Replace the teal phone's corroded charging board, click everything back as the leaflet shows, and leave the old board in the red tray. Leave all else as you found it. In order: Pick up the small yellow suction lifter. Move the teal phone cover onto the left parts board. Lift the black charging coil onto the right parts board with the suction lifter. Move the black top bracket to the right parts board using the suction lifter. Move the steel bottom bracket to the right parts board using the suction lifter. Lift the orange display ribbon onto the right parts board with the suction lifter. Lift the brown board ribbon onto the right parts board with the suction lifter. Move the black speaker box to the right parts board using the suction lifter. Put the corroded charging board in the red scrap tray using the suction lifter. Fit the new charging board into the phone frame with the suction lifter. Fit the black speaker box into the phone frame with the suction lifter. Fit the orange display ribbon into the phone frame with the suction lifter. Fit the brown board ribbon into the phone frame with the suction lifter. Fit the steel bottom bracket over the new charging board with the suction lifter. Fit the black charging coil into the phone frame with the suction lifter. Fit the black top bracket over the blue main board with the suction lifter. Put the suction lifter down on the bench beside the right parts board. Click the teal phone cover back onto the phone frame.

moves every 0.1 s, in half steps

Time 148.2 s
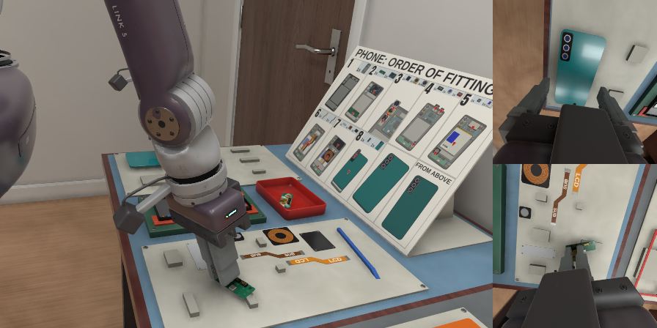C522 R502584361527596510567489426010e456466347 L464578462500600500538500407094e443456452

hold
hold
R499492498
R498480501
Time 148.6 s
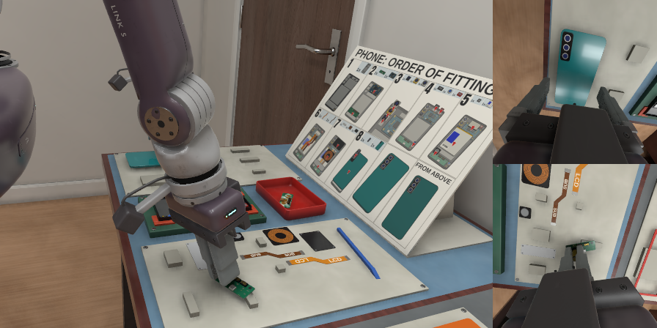C522 R502584361527596510567489426010e456466347 L464578462500600500538500407094e443456452

R489472514499504503500
R477470534498508505500
R463472559498512510500
R450478579498516514500
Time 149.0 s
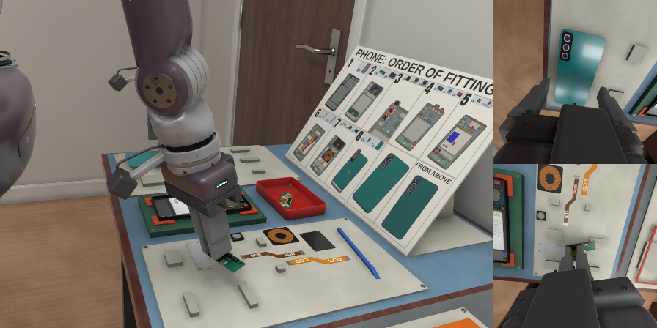C522 R497577368524597508563491423010e462456355 L464578462500600500538500407094e443456452

R447486585499518516500
R448490583499518516500
R458494564499514512500
R472498541502510508500
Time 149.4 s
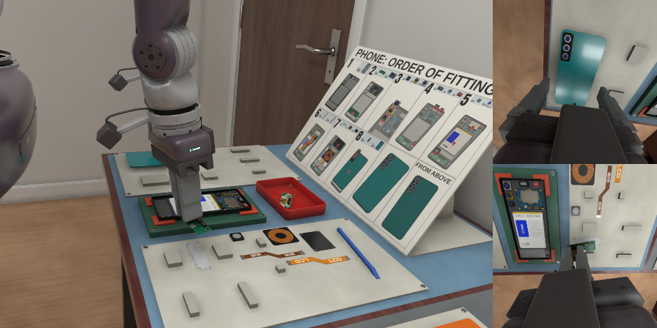C522 R487575385514599503553495415010e466450374 L464578462500600500538500407094e443456452

R480498528503506505500
R482498522500506504500
R482500522498506505500
R481500525498506505500e491504518 Le496504497
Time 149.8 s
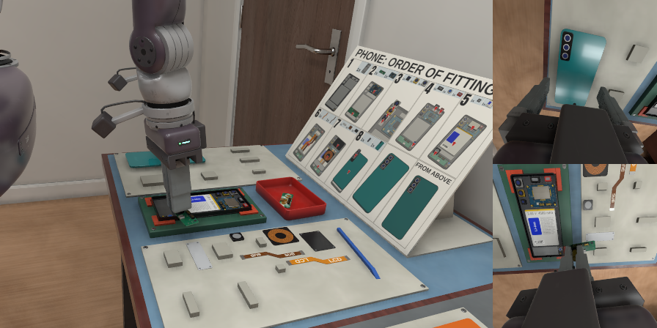C522 R483575390511599502549497413010e466450380 L464578462500600500538500407094e444456452

R482498527499506507500e482504509
R469496536500508509500
R460498549501512511500
R461508547500512509500
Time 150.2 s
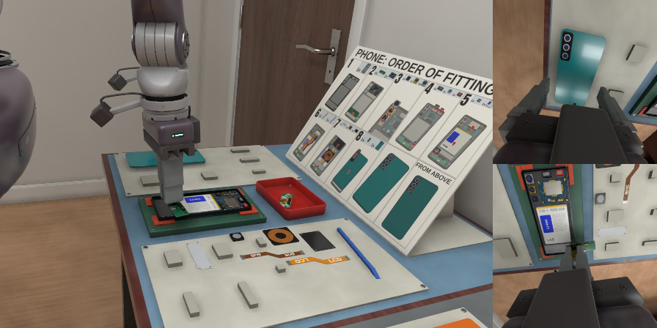C522 R479575398507600501543498410010e462451383 L463578462500600500538500407094e442456451

R480506522
R495502503
hold
R498500496
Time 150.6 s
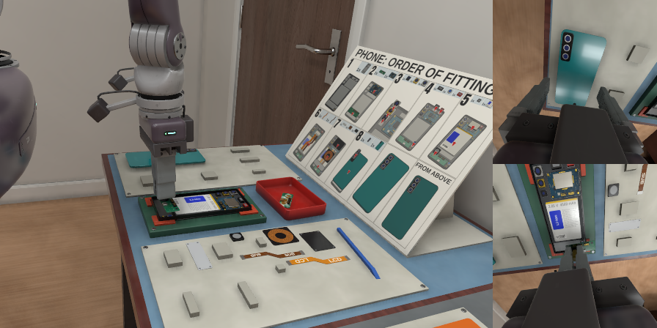C522 R476576401505600501541498409010e461452385 L464578462500600500538500407094e442456452

hold
hold
R500470500500502496500
R502444499499502489500
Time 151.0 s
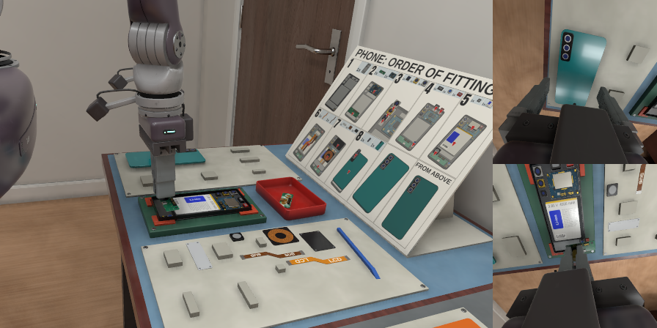C522 R477574402507600501540498409010e459450384 L464579462500600500538500407094e442456451

R500434500497502486500
R500438500498502487500
R500462500
R501488497499500498500
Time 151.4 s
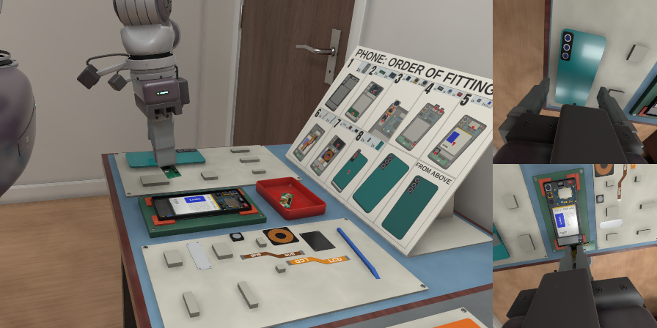C522 R477562402515599500539494408010e452442377 L463578462500600500538500407094e442456452

hold
R499500498
R499500498
R497508499506502495500
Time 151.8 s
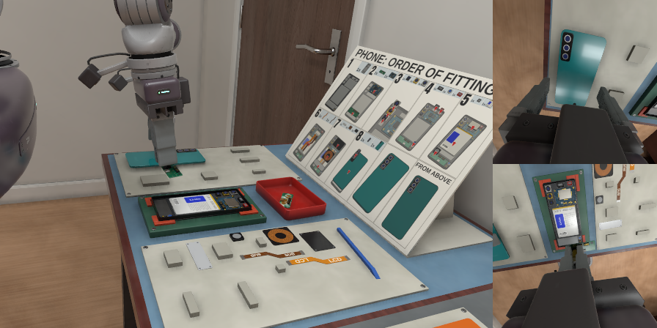C522 R477562402515599500539494408010e452442378 L464578462500600500538500407094e442456452

R497516504514502493500
R493520504520500495500
R488522504520500495500
R485526501518500495500
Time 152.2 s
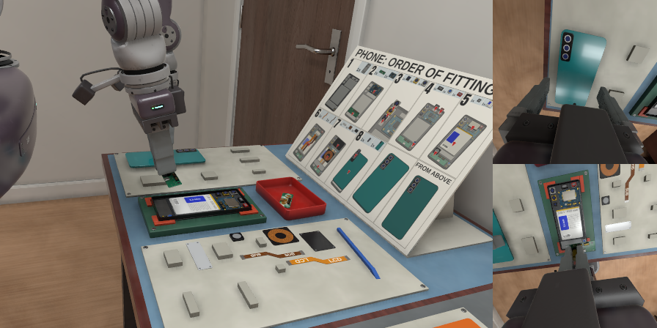C522 R476566403519598511538503408010e451444377 L464579462500600500538500407094e442456452

R483530497516500496500
R484528499516500496500
R487526502515500499500
R492518502513500504500
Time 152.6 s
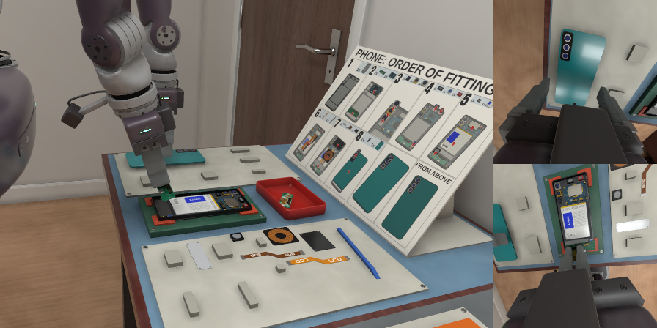C522 R473572404522595523539513409010e445454367 L464578462500600500538500407094e442456452

R494508501508500507500
R496502502498500510500
R498504505486500512500
R500506509480500514500
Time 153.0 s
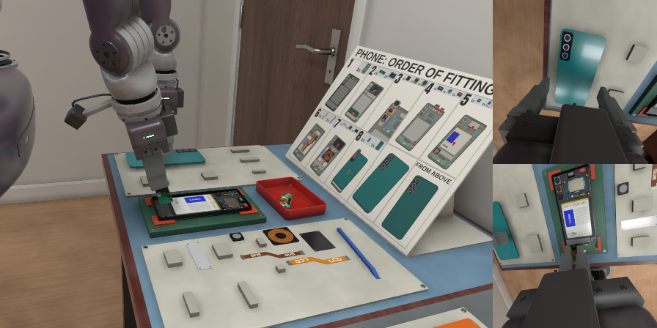C522 R473574405515596522537515408010e449454371 L463578462500600500538500407094e442456452

R499510507481500512500
R499508503487500509500
R499504498494500505500
R498502496
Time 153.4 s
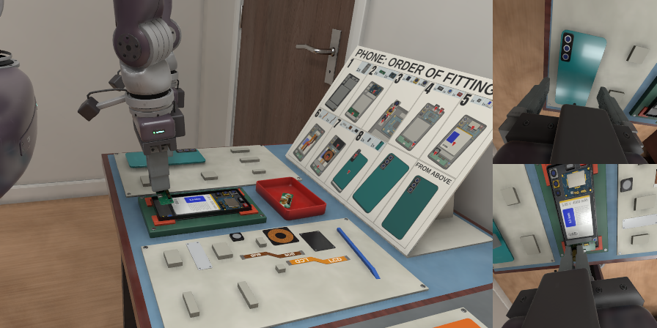C522 R473575406507599512537508407010e458451384 L464579462500600500538500407094e442456451

hold
hold
hold
hold
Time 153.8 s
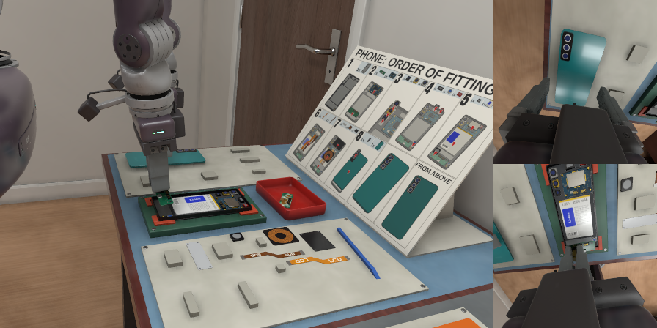C522 R473575406507599512537508407010e458451384 L464578462500600500538500407094e442456452

R497500499
hold
R498498501
R497500504499500503500
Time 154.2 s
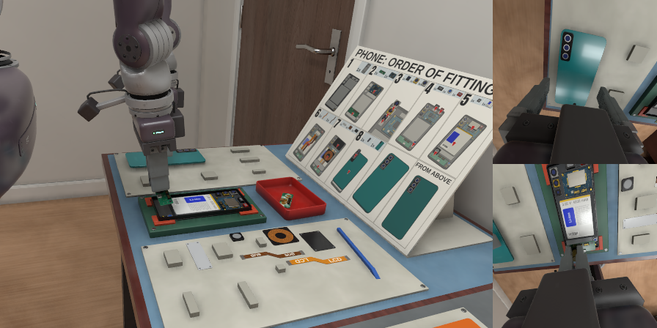C522 R473575407508599512537508407010e458451385 L464578462500600500538500407094e442456452

R497510504488500511500e511516517
R502518504479500515500e515524521
R504520496475500513500e514528522
R512520485e512524519
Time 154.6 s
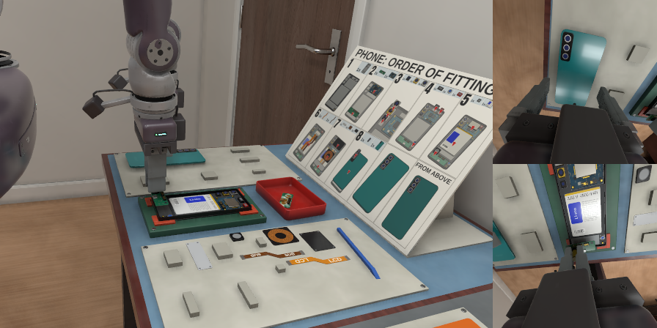C522 R471578409499600506537506407010e460454388 L464578462500600500538500407094e442456451

Re507514510
hold
hold
hold
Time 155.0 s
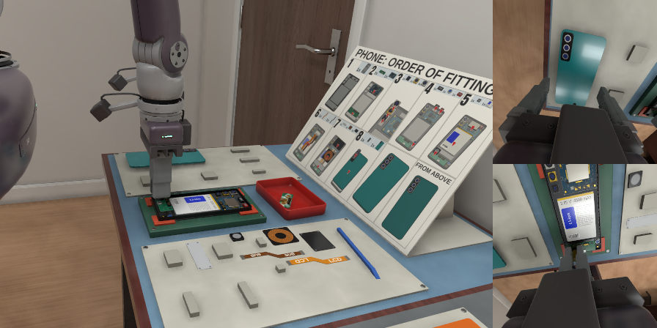C522 R473579407500600500536500407010e460456389 L464578462500600500538500407094e442456451

hold
hold
hold
R499504498500502500500
R499510498
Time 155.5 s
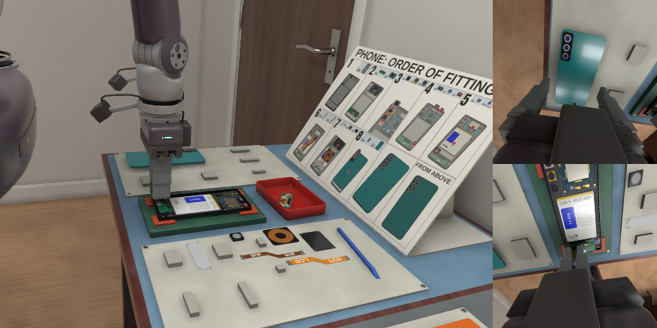C522 R473580407500600500536500407010e461456390 L464578462500600500538500407094e442456451

R499510498
R499506498
R499504498
R499504498502500499500
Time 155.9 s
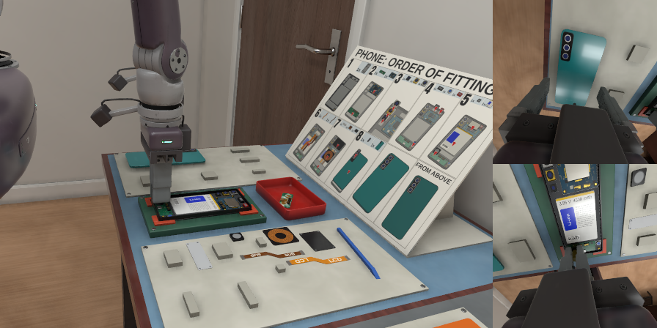C522 R473582407500600500536500407010e461457390 L464578462500600500538500407094e442456451

R498504496511500504500
R499502494517500507500
R502502490520500508500
R502504490525500510500
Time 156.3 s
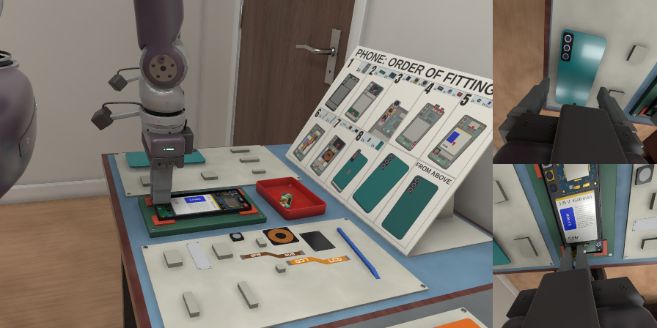C522 R473581407494599514535515407010e463457385 L464579462500600500538500407094e442456451

R501504493528500511500
R501504493516500505500
hold
R498504496500500500500
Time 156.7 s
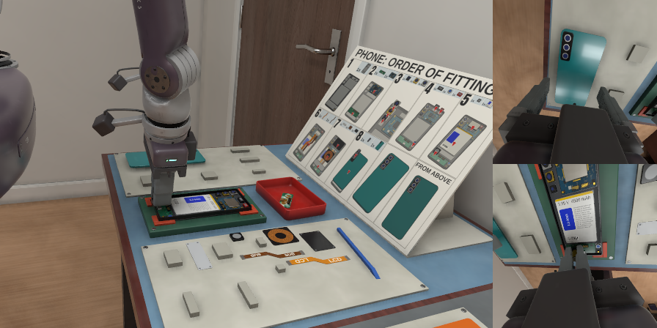C522 R473581407491597524534526410010e462460376 L464578462500600500538500407094e442456451

hold
hold
R498508496
R498512496
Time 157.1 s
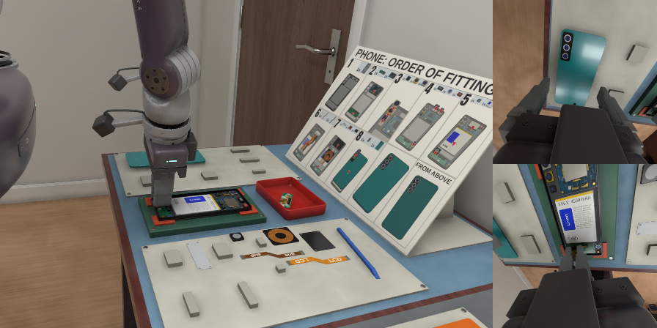C522 R473582406491596525534527410010e462460376 L464578462500600500538500407094e442456451

R498512496
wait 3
R498506496
R498502496
R498500496
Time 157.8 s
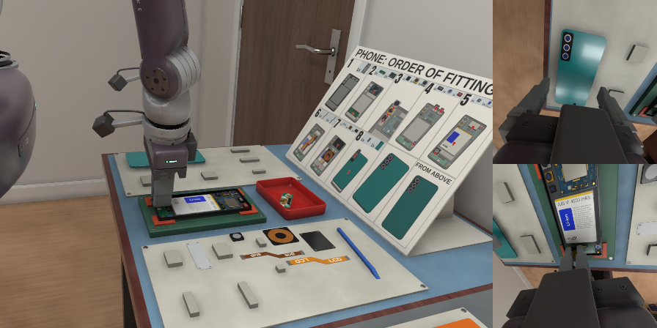C522 R474582406491596525534526410010e462461376 L464579462500600500538500407094e442456451

hold
hold
R499492498
R501484497
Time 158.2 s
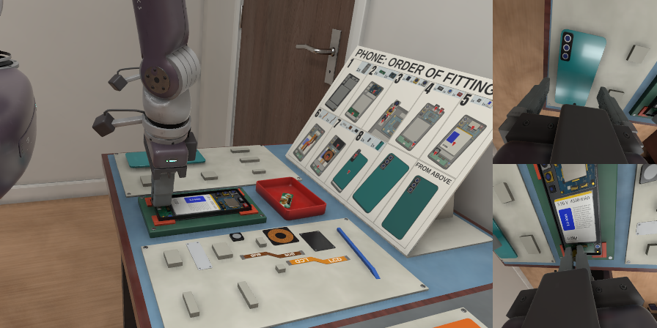C522 R474581406491597524534526410010e462460376 L464578462500600500538500407094e442456451

R512474492496500497500
R527470482492500497500
R552478469489500496500
R574488460486500494500
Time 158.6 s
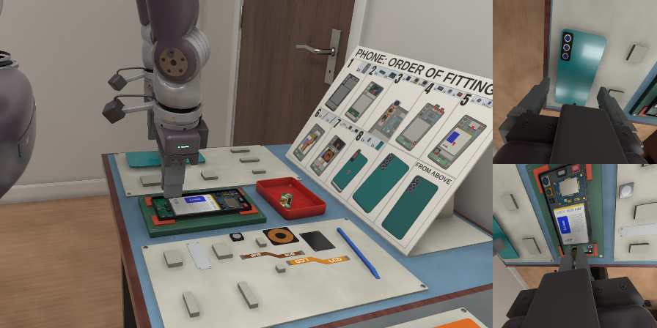C522 R478576404492597521535522409010e466454375 L463578462500600500538500407094e442456451

R582496454483500493500
R584504453483500493500
R579514453483500493500
R572520457485500492500
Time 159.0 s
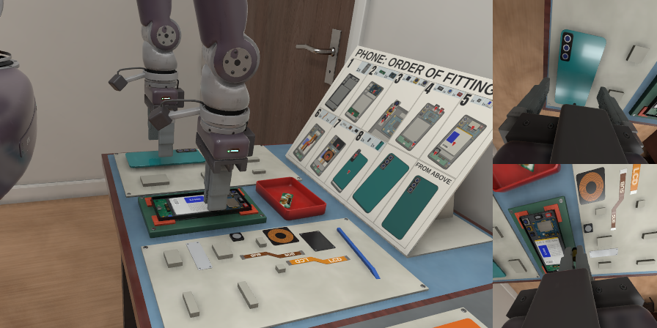C522 R498576393496600508536509407010e476456372 L464578462500600500538500407094e442456451

R555522467487500491500
R533522481490500494500
R515516490494500496500
R503508496
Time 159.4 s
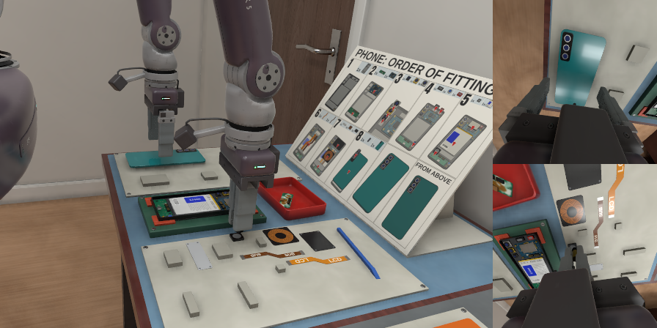C522 R507581388500600500536500407010e481461372 L464578462500600500538500407094e442456451

hold
hold
R499500498
hold
hold
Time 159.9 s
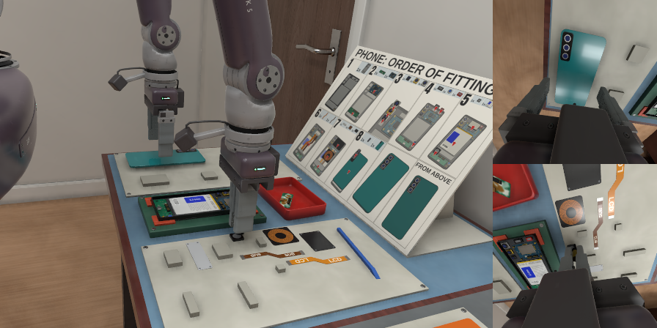C522 R507582388500600500536500407010e481461373 L464578462500600500538500407094e442456451

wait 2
R496504502500498500500
R497510504
R499510503500498500500
R498506501
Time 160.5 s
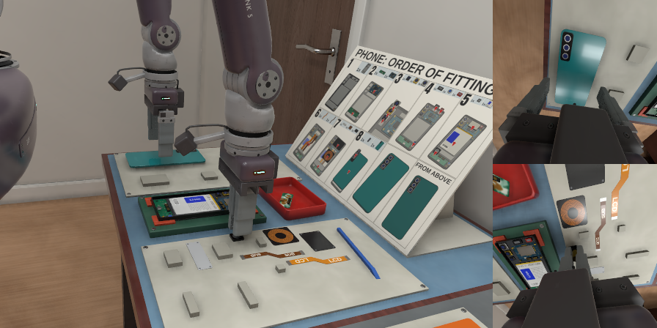C522 R507583388500600500537500407010e481463374 L464578462500600500538500407094e442456451

R497504499
R497504499
hold
hold
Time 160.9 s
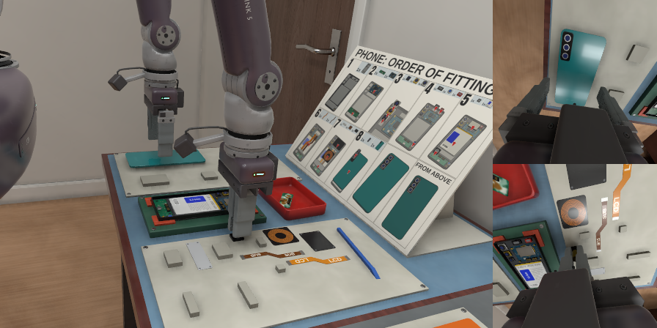C522 R507584389500600500537500407010e482463374 L464578462500600500538500407094e442456451

R499492498
R496482500
R485470505
R470464515
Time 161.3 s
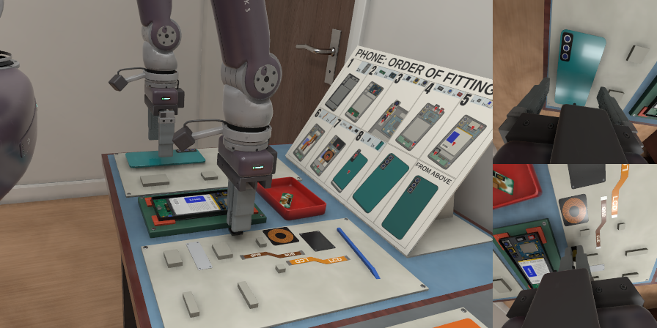C522 R505581389500600500537500407010e479460374 L464578462500600500538500407094e442456451

R448468531
R428474543
R417482549
R415490550
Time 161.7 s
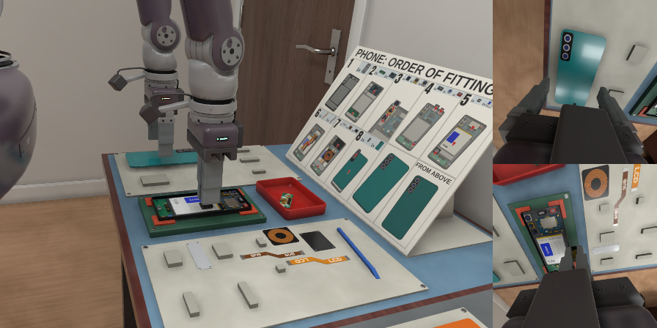C522 R494575396501600499537499407010e469454379 L464578462500600500538500407094e442456451

R416498547
R423506543
R445514533
R464518518
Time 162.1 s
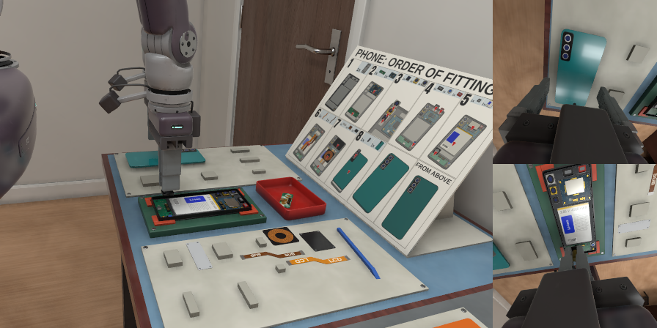C522 R476576407501600499537499407010e460454386 L463578462500600500538500407094e442456451

R482516509503502501500
R494510501
hold
hold
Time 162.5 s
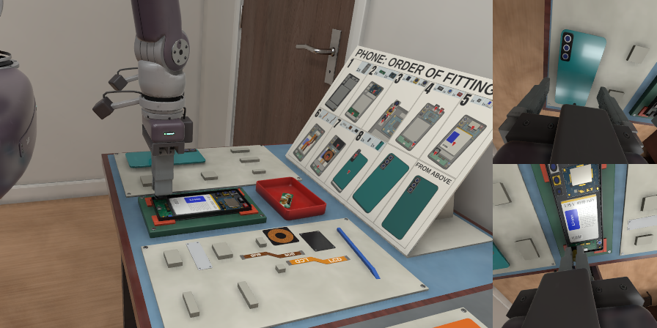C522 R474579408500600500536500407010e459456388 L464578462500600500538500407094e442456451

hold
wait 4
R499504498500498500500
R500508496
R500508496
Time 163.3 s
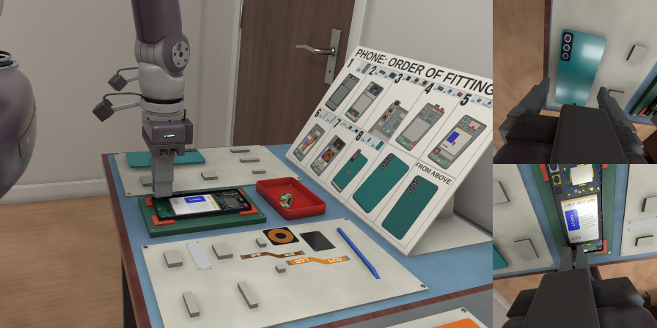C522 R474580408500600500537500407010e460457389 L464578462500600500538500407094e442456451

R499506498
R499504498
R497504499498500501500
R496504500489500496500
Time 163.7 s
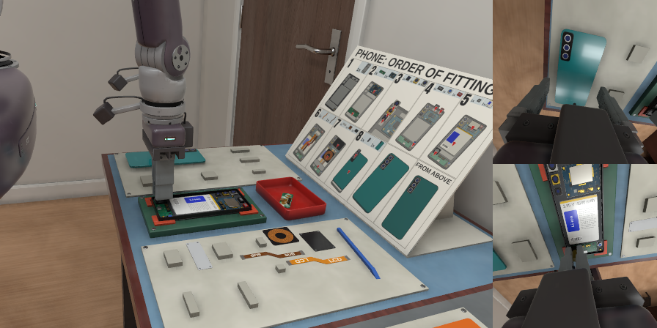C522 R474581408500600500537500407010e460458389 L464578462500600500538500407094e442456451

R496504500480500492500
R496506502475500490500
R496506502475500490500
R498506501477500489500
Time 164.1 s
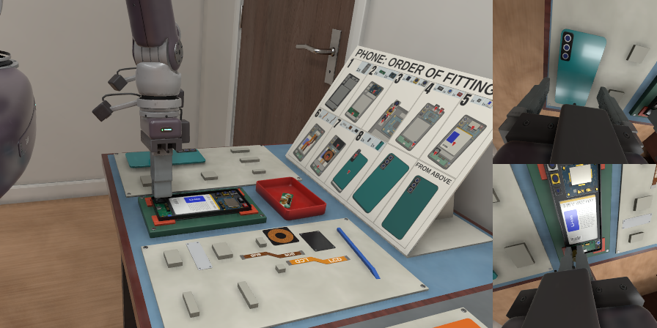C522 R474581409506599484536483408010e456461395 L463578462500600500538500407094e442456451

R498506501479500490500
R498508501488500495500
R497508499
hold
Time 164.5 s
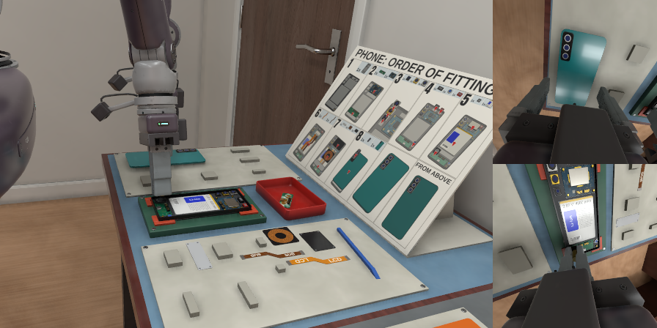C522 R474580409511595472535469411010e454463398 L464578462500600500538500407094e442456451

hold
hold
R499508498
R499512498
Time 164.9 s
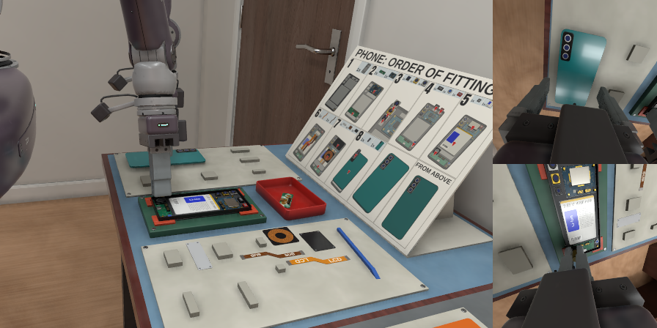C522 R474581409511595472535470411010e454463398 L463578462500600500538500407094e442456451

hold
R498512496
hold
R498510496
R498506496
R498500496
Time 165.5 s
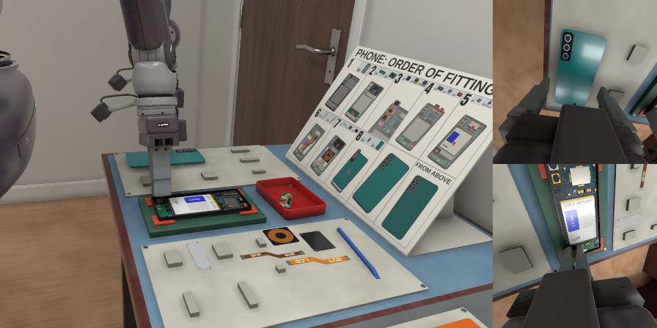C522 R474581409511595472535470411010e454463398 L464579462500600500538500407094e442456451

R498500496
hold
hold
R498492496
R502482495
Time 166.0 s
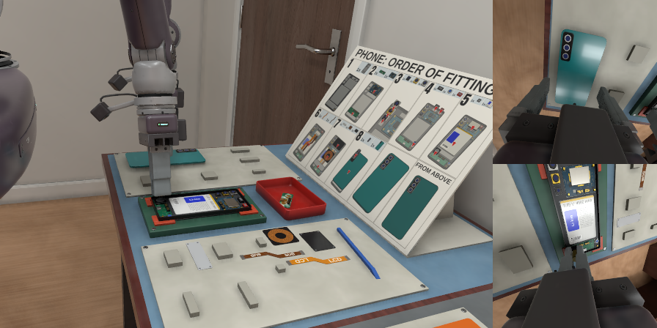C522 R473580409511595472535470411010e453463398 L464578462500600500538500407094e442456451

R515476490
R530476480503500501500
R552480469505500502500
R570486460508500503500
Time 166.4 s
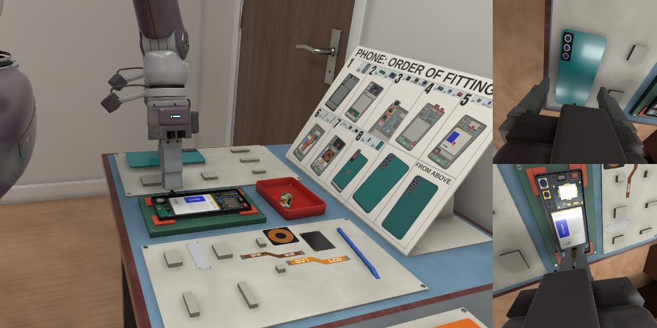C522 R480575405510596474535473411010e458459392 L463578462500600500538500407094e442456451

R578492456511500504500
R580498455511500504500
R580500455511500504500
R578500456513500503500
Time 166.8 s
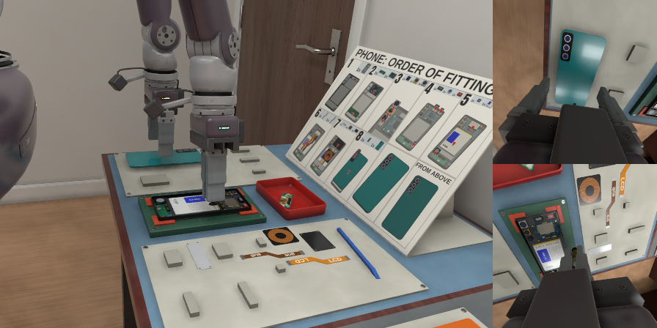C522 R498575396506598483536482409010e470458382 L464578462500600500538500407094e442456451

R578504456512500501500
R580506455510500502500
R580508455511500504500
R578510456511500504500
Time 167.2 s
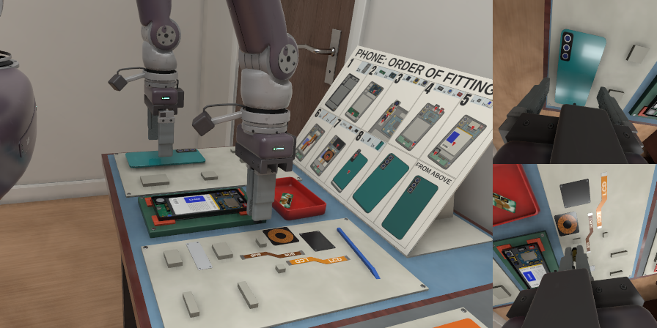C522 R515576386502600492537492407010e481461372 L464578462500600500538500407094e442456451

R576514459510500502500
R569518463510500502500
R550520470507500501500
R533518481504500500500
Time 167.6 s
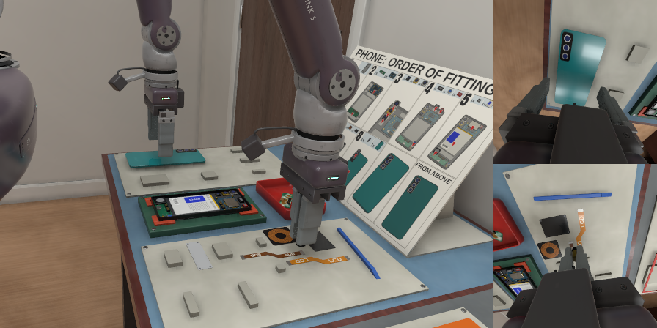C522 R530580378500600499537499407010e490467364 L464578462500600500538500407094e442456451

R513514491
R503508496
hold
R498498501
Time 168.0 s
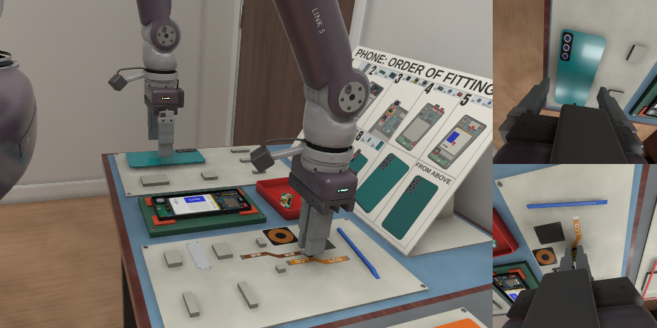C522 R532582377500600500537500407010e492470363 L464578462500600500538500407094e442456451

hold
hold
hold
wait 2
R500506500
